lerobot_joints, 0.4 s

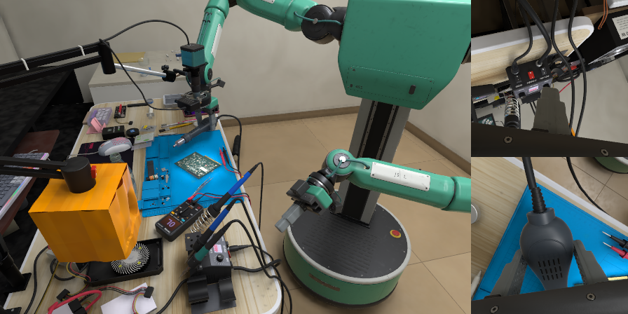R joints 20 105 -56 117 90 -55 22, 324 -568 72, -7 2 -100, 9 100 1, 58. L joints 47 14 -75 96 -7 -62 34, 651 -89 91, 84 -30 -45, 51 71 49, 0. Torso joints 616. Camera 1113 81 626, -69 -45 -57, -54 84 0
{"right_j1.pos": 19.5, "right_j2.pos": 104.7, "right_j3.pos": -55.9, "right_j4.pos": 116.5, "right_j5.pos": 89.7, "right_j6.pos": -55.3, "right_j7.pos": 21.7, "right_grip.pos": 52, "left_j1.pos": 47.0, "left_j2.pos": 14.0, "left_j3.pos": -75.2, "left_j4.pos": 96.3, "left_j5.pos": -7.3, "left_j6.pos": -62.0, "left_j7.pos": 34.0, "left_grip.pos": 0, "t1.pos": 615.6}

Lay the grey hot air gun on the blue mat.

{"right_j1.pos": 19.4, "right_j2.pos": 97.1, "right_j3.pos": -53.3, "right_j4.pos": 105.2, "right_j5.pos": 88.4, "right_j6.pos": -58.0, "right_j7.pos": 8.1, "right_grip.pos": 43, "left_j1.pos": 47.4, "left_j2.pos": 13.1, "left_j3.pos": -75.2, "left_j4.pos": 93.7, "left_j5.pos": -7.1, "left_j6.pos": -60.3, "left_j7.pos": 34.0, "left_grip.pos": 0, "t1.pos": 616.3}
